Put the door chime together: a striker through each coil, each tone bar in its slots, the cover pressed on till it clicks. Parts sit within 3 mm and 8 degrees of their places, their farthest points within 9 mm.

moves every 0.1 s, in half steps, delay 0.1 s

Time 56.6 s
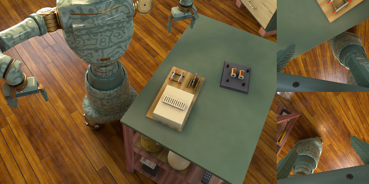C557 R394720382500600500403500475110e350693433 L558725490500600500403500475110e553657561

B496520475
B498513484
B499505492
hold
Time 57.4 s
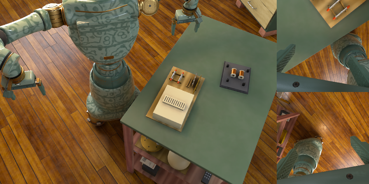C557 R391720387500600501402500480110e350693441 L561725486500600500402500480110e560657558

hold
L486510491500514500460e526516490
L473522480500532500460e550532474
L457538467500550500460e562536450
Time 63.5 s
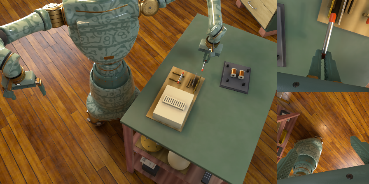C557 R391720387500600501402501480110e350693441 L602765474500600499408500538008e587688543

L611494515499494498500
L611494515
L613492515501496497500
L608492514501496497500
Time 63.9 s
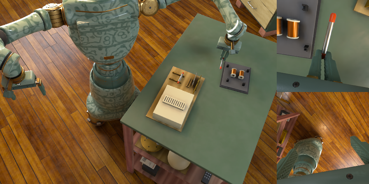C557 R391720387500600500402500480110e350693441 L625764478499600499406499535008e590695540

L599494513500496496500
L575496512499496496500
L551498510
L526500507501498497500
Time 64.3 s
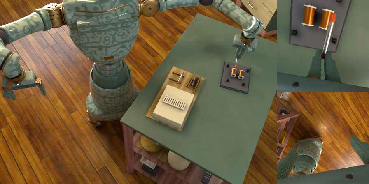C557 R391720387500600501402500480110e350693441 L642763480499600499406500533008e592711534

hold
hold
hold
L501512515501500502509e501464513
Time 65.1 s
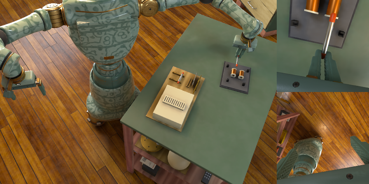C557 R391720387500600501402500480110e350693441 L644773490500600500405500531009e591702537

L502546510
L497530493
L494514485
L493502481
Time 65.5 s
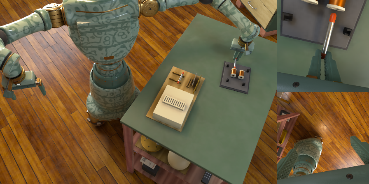C557 R391720387500600501402500480110e350693441 L643779488500600500405500531009e592705536

L492500479
L493500475
L493500475
L494498485
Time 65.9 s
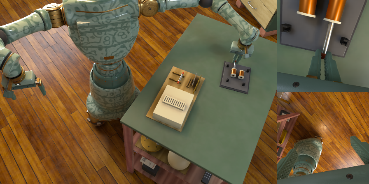C557 R391720387500600501402500480110e350693441 L642779483500600501405500531009e592711535

hold
hold
hold
L496498489
L493498475
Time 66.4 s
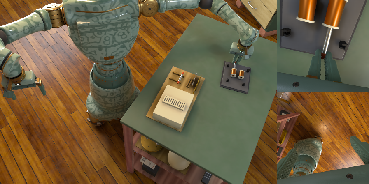C557 R391720387500600501402500480110e350693441 L641779482500600501405500531009e592713534

L490500468
L490500468
L490500469
L493500475
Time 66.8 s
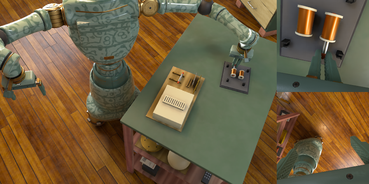C557 R391720387500600501402500480110e350693441 L639779475500600500405500531009e592721530

L494500485
hold
hold
hold
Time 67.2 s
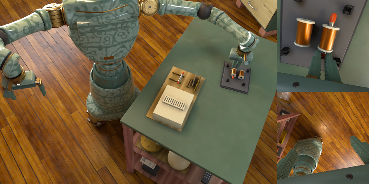C557 R391720387500600501402500480110e350693441 L638779472500600501405500531009e592723528

L501498502500500500512
hold
hold
hold
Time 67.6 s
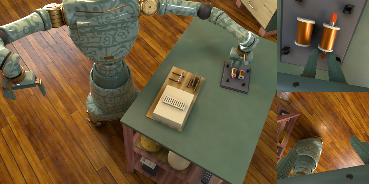C557 R391720387500600501402500480110e350693441 L638779472500600501405500531021e592723528

L498488501
L498470501
L494454500
L483446500
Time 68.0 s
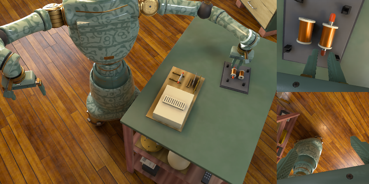C557 R391720387500600501402500480110e350693441 L638773472500600500405500531021e592721529

L465456498500502500500
L438478494500504500500
L415496492501506502500
L400502491499506503500
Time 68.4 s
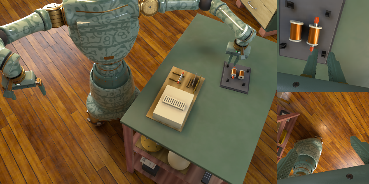C557 R391720387500600501402500480110e350693441 L626768471501600501406501533021e592708535

L392506492499506503500
L391506495501506502500
L393506494501506502500
L394508491499508503500
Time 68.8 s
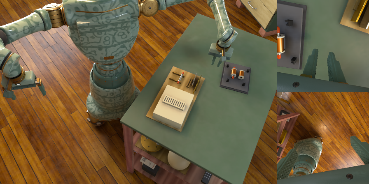C557 R391720387500600501402500480110e350693441 L600769469501600500408501538021e590697539

L394508491499508503500
L394506491501506502500e505516496
L398504490501506502500e509532490
L404504490499506503500e510548481
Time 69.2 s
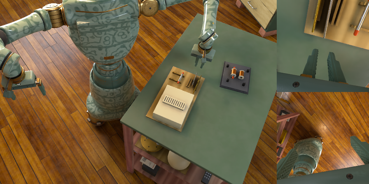C557 R391720387500600501402500480110e350693441 L578770467501600500410501543021e591699538

L420504492499506503500
L445504495
L469502497500502500500
L487500499
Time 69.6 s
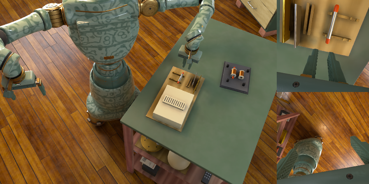C557 R391720387500600501402500480110e350693441 L568770466500600500411501545021e592710534

hold
hold
L497514499501500502506
L495528498
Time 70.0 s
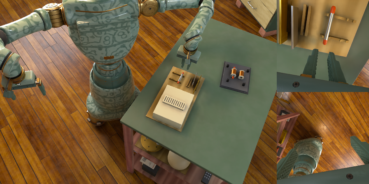C557 R391720387500600500402500480110e350693441 L567771466500600500411500545027e592712534

L495534493
L495534491
L495530491
L495522493
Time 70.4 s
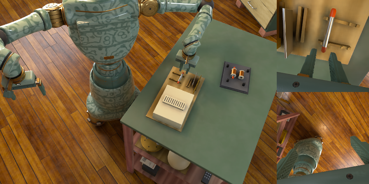C557 R391720387500600501402500480110e350693441 L566779464499600500411499545027e592720532

L496512495
hold
hold
hold
L501498502500500500473
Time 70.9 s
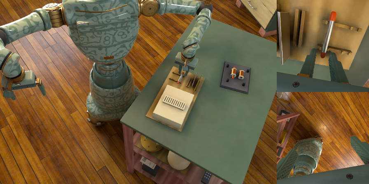C557 R391720387500600501402500480110e350693441 L566781463500600500411500545027e592723531

hold
hold
hold
L500488500
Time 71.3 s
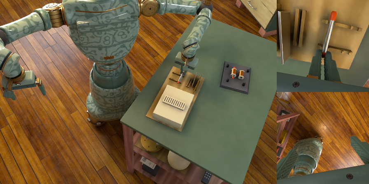C557 R391720387500600501402500480110e350693441 L566780463500600500411499545008e592723531

L500468500
L505452502
L513446506
L535454508500498500500
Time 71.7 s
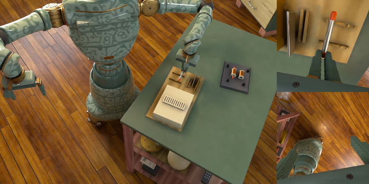C557 R391720387500600501402500480110e350693441 L568770464500600500411500545008e592717532

L563474512500496500500
L587488514500496500500
L600490515500494500500
L607492517500494500500
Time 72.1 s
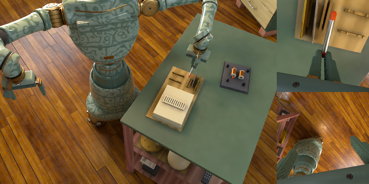C557 R391720387500600501402500480110e350693441 L588768467499600501409499541008e591699538

L608494519499494498500
L609494521499494498500
L608494519499496498500
L608494519499496498500
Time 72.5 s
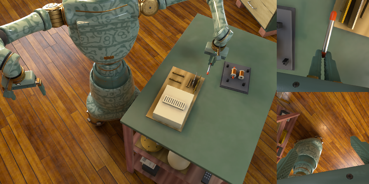C557 R391720387500600501402501480110e350693441 L611767471499600500407499538008e590696539

L608494519499494498500
L607492517499494498500
L610492518500496496500
L609496521500496496500e510606453
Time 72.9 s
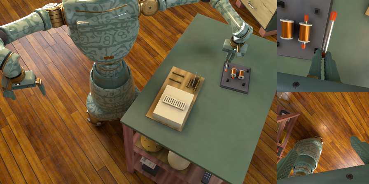C557 R391720387500600500402501480110e350693441 L635765475500600500406500534008e592707535

L606498524499494498500e503606428
L586500516501494497500e498568415
L557502510503496497500
L532500505503498497500
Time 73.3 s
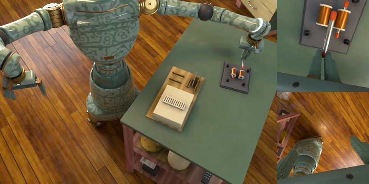C557 R391720387500600500402500480110e350693441 L650765478499600499405499531008e592722520

hold
hold
hold
hold
